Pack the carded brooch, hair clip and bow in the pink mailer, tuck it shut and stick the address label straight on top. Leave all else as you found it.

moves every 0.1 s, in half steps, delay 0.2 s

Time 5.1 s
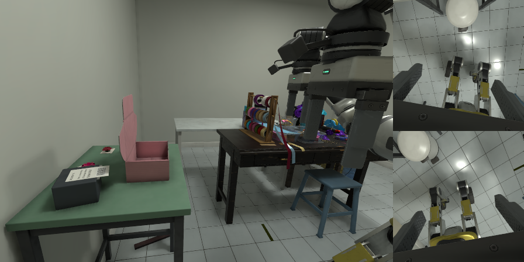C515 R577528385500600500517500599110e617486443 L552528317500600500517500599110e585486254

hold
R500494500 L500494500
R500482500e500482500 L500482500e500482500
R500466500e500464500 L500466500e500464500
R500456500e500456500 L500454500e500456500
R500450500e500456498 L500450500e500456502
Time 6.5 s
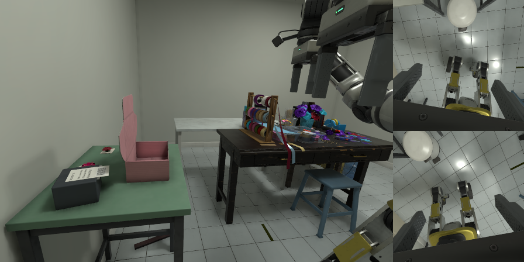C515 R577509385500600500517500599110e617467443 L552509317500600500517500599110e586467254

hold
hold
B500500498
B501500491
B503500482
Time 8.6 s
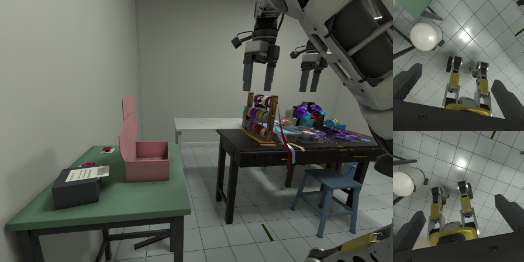C515 R611509429500600500577500564110e676467448 L548509393500600500577500564110e533467321

B509499434
B509500439
B508500446
R497500501 B507500453
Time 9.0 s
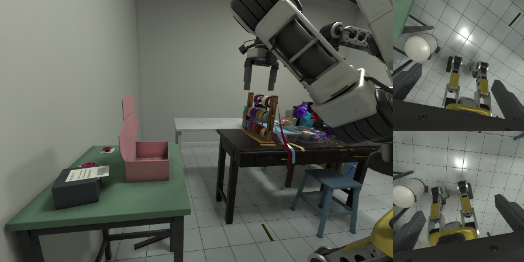C515 R627509437500600500589500546110e695467441 L557509415500600500589500546110e528467348

B505500461
B504500469
L499500497 B503500477
R498500499 B502500486
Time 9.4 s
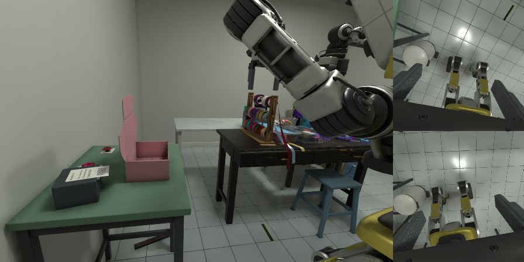C515 R637509440500600500594500533110e707467434 L566509428500600500594500534110e527467367

L498500499 B502500495
B504500504
B510500513
B519500522
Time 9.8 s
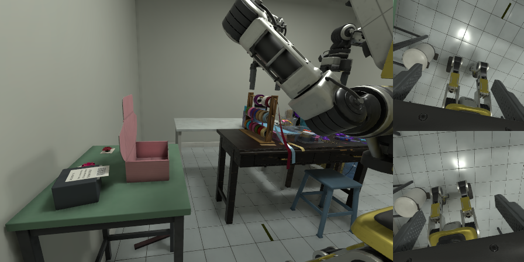C515 R639509440500600500595500530110e710467431 L568509431500600500595500530110e527467373

L497500501 B527500530
B534501538
R497500501 B540502546
B546502553
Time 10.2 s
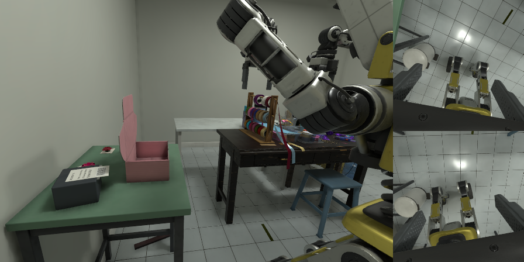C515 R630509449500600500593500537110e703467443 L559508434500600500593500538110e524467373

L497502501 B551503560
B556504565
B560504570
B563504574
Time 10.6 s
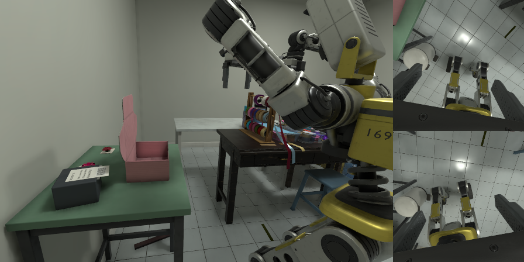C515 R605509467500600500585500553110e680467472 L538508440500600500585500553110e515467374

R498500499 B566504576
L498500499 B568505578
B568505580
B568505580
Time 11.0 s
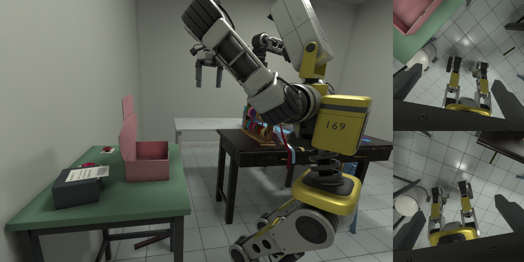C515 R568509484500600500571500571110e640467505 L509508442500600500570500571110e502467372

B567505578
R500500500 B565505576
B563505573
B560504569
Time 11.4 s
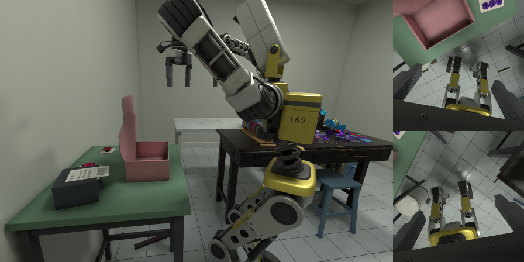C515 R526509491500600500551500586110e591467530 L479509436500600500551500586110e489467367

B555503564
B550503558
B544502552
B538501545
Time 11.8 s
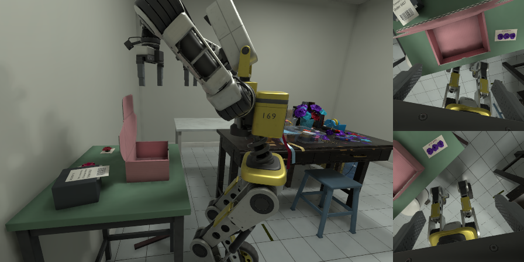C515 R489509490500600500532500595110e543467541 L455509426500600500532500595110e479467360

L502500501 B532501537
B525501528
R502500500 B517500520
B509500512
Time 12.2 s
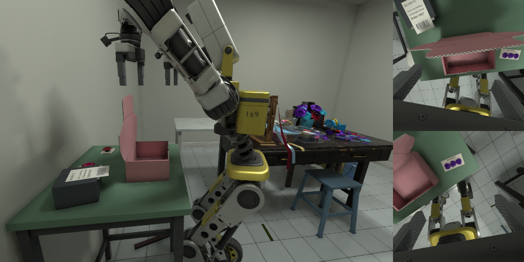C515 R467509484500600500519500598110e511467542 L441509417500600500519500598110e473467354

R505498503 L502498502
hold
hold
hold
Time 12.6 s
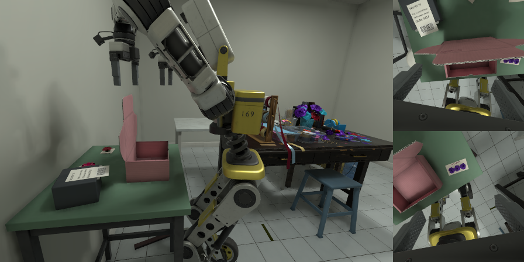C515 R463509483500600500516500599110e502467542 L438509415500600500516500599110e472467352

hold
E503506
E515526
E531552
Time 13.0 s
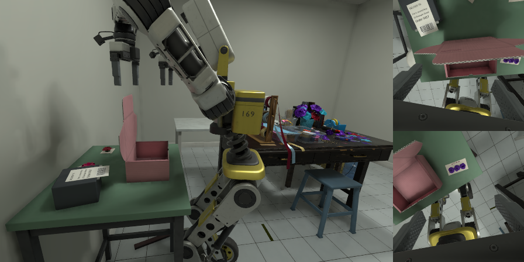C515 R463509483500600500516500599110e502467542 L438509415500600500516500599110e472467352

E542571
E541568
E527545
hold
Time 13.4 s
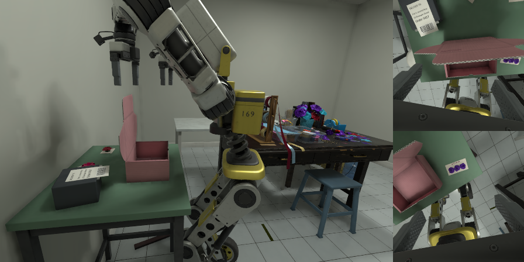C515 R463509483500600500516500599110e502467542 L438509415500600500516500599110e472467352

hold
hold
hold
hold
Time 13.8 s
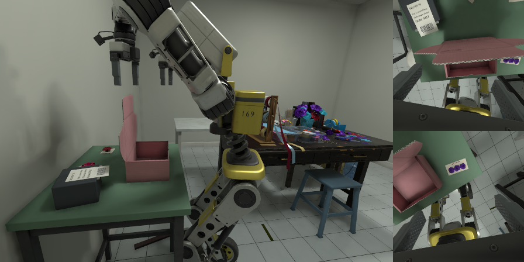C515 R463509483500600500516500599110e502467542 L438509415500600500516500599110e472467352

hold
R498524500500516500460 L462524505502506502460
R496548498500532500460 L426548510504512504460
R492558498500538500460 L416564510504514502460e460530517
R494558498500538500474 L422568510504516502500e462530517
R496556498500538500500 L430574508504516504500e462534517
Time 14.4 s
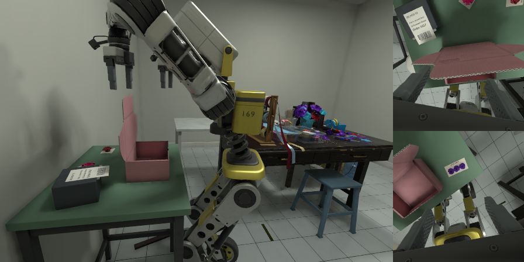C515 R462514483500600500528500596070e502468543 L430514416499600502520499598071e468470354

R494554498500538500500 L434580508502516504500e464536515
R494556498500538500500 L440584508502514504500e466538515
R496556498500538500500 L444586511502514506500e468540513
R496556498500538500500 L448590511502514508500e470542513
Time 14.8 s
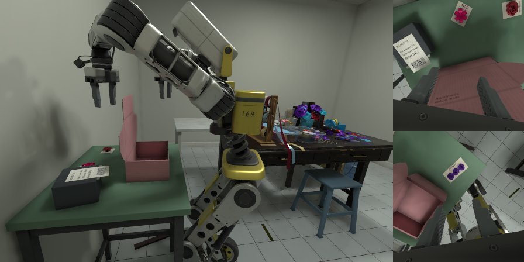C515 R461527482500600500555500584044e500469543 L414530418498600504532497595062e459477358

R494554498500536500500 L450590511504512510500e474542511
R494556498500536500500 L450590511504512510500e476542513
R494556498500538502500 L454592509502512510500
R496556498500538502500e486500488 L456590509502512512500
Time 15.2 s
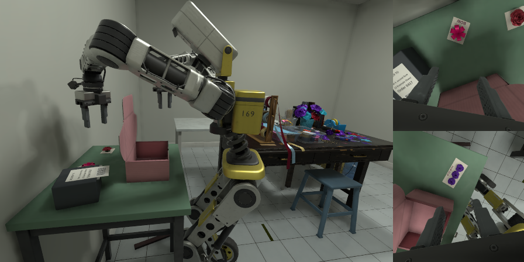C515 R460539482501600500577499564044e498469541 L402550420493600506542497591062e452487361

R496554498498538500500e484500486 L462578509502510510500
R496554498500538500500 L478546505502506506500
R494556500500538500500e472516491 L492514502
R496556498500538500500e468528499
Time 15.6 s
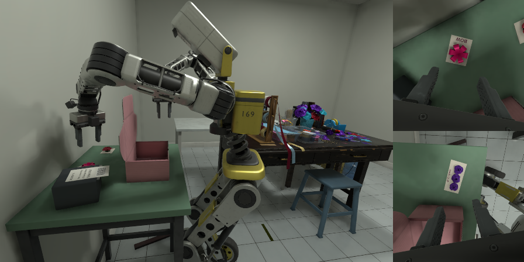C515 R459552481500600500592500539044e494470538 L392570422486599508550500587062e446497365

R496556498500538500500e468534501
R494556498500536500500e468540505
R494550498500534502500e470546509
R496530498500522502500e482530508
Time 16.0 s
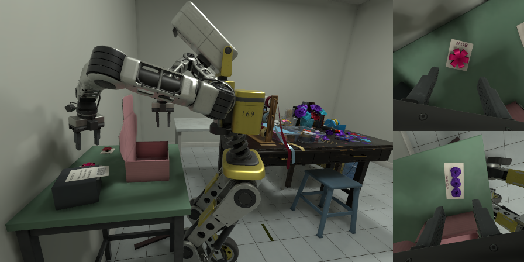C515 R458565481500600500599499511044e487475537 L391571422485598509551500586062e446498365

hold
hold
hold
R498544510e484534508 L488544508
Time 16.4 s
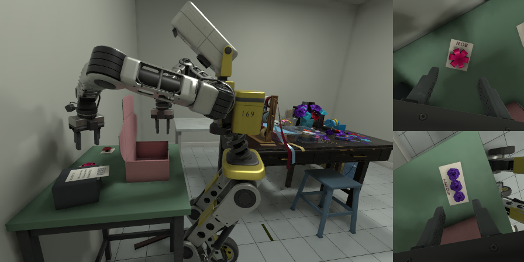C515 R457572481500600500600500494044e483481538 L391571422485598509551500586062e446498365

R498588518e471576523 L478586513
R496596516e471588521 L482596512
R498578508e480572513 L490578508
R500554500e486558508 L494556504
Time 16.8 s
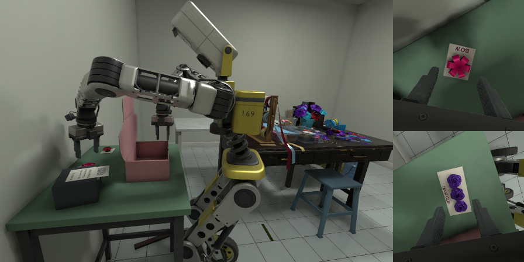C515 R457584483500600500600500494044e479489540 L388583424486599509551500586062e444503369

R500536500 L494538502
R500520500 L498520502
hold
hold
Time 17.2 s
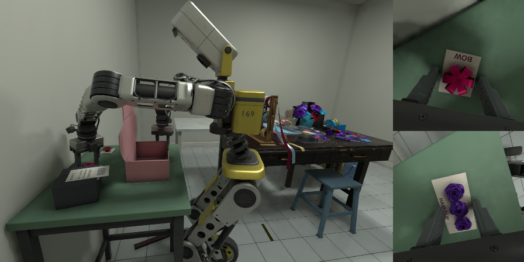C515 R456595484500600500600500494044e476502542 L387595425485599509551500586062e442511373

R500498500500500500497 L500498500500498500497
hold
R500500500500500500497 L500500500500500500497
hold
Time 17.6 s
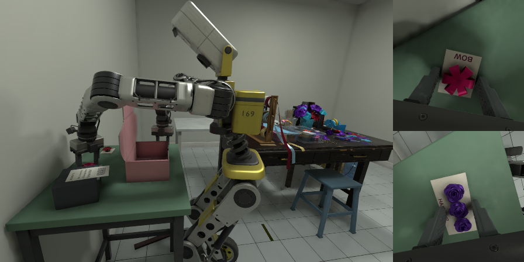C515 R456595483500600500600500494041e475503542 L387595425485599509550500587059e442511373

R500500500500500500497 L500500500500500500497
hold
R500500500500500500497 L500500500500500500497
hold
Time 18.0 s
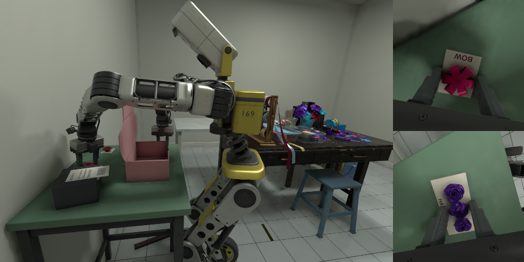C515 R456595483500600500600500494035e475503542 L387595425485599509550500587053e442511373

R500500500500500500497 L500500500500500500497
hold
R500500500500500500497 L500500500500500500497
hold
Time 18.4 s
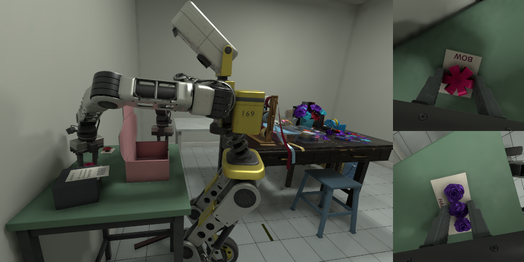C515 R456595483500600500600500494029e475503542 L387595425485599509550500587047e442511373

R500500500500500500497 L500500500500500500497
hold
R500494500
R500472500500500500497
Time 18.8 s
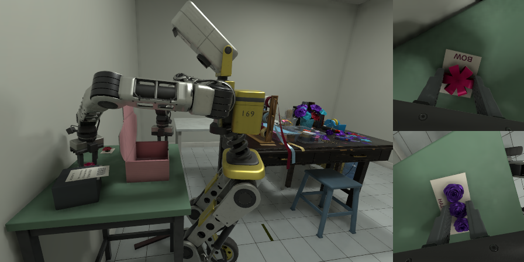C515 R456595483500600500600500494024e475503542 L387595425485599509550500587045e442511373

R500446498
R500424480500496500500
R501412460500490498500
R501418442500486498500e491452464
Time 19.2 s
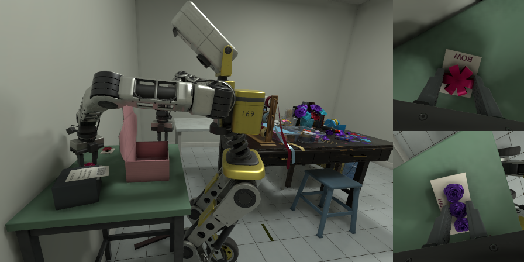C515 R456587483500600500600500495024e477500543 L387595425485599509550500586045e442511373

R504430430500486500500
R506454414500486500500
R508476402500486500500
R507484398500486500500
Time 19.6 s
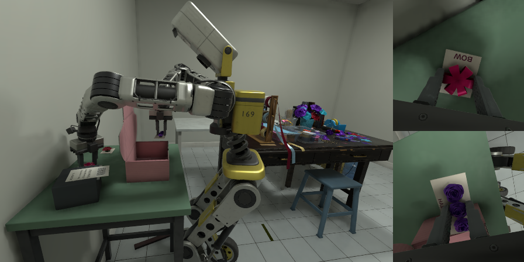C515 R457570469500600500600500505024e476490536 L387595425485599509550500587045e442511373

R505486398500488500500
R502502410498492500500e474498415
R500520428498494500500e480508431
R499516460
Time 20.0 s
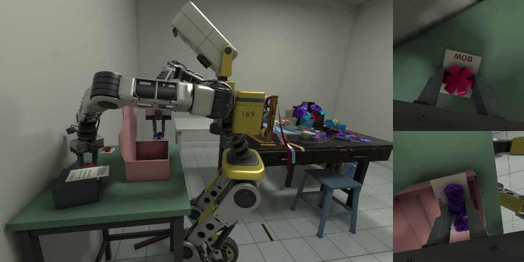C515 R459567447500600501599500514024e467488516 L387595425485599509550500587045e442511373

R500506488
hold
hold
hold
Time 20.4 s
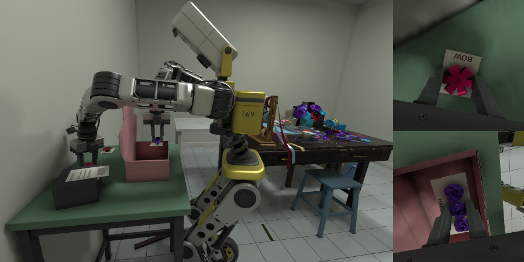C515 R459569439500600500599500516024e465489506 L387595425485599509550500586045e442511373

R498530500 L502470500
R496560500 L504440498
R496570500 L514416496500496498500
R498570500 L526404497502490496500e517440474
